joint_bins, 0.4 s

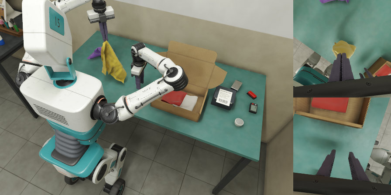R joints 132 46 -122 117 -65 79 -35, 391 -209 118, 0 0 -100, -100 -7 0, 40. L joints 130 7 -94 60 126 -110 -74, 449 30 337, 0 -1 -100, 74 -67 0, 2. Torso joints 257. Base. Camera -360 -579 1018, 58 25 -77, 40 -91 1

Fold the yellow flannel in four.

128 128 128 128 128 128 128 80 129 127 128 126 129 127 130 0 128 128 128 128
